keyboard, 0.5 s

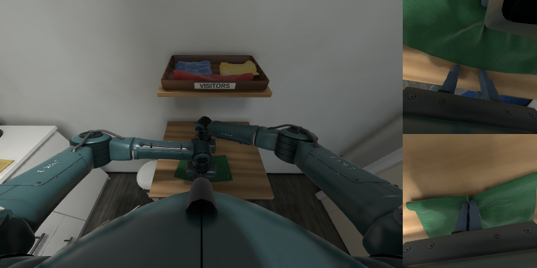R 7 579 353, 0 99 -12, 100 0 -1, 2. L 0 574 238, 0 100 -6, 100 0 -4, 39. Base. Head 0 48. Camera 595, 0 74 67, 100 0 0

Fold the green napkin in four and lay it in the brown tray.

L> f7
